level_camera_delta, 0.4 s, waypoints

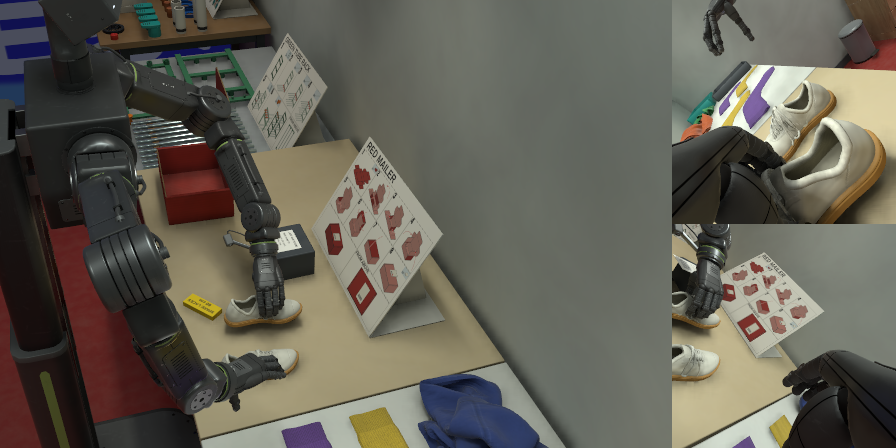R -110 1070 922, 21 95 23, 63 -31 71, 80, tips 13 -7 104, 17 86 105, 3 86 105, -10 86 102, -23 85 87. L -121 1188 1257, 3 99 -13, -19 14 97, 39, tips 13 -11 105, 17 -61 105, 3 -65 105, -10 -66 102, -23 -60 92. Base. Camera 1241, 2 60 80, 100 -4 0

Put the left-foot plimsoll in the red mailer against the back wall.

R500500500500500500499t500500500m500499500r500500500l500500500 L446415540499466501485t501470492i500518495m500508498r500503500l500500500 B500500500
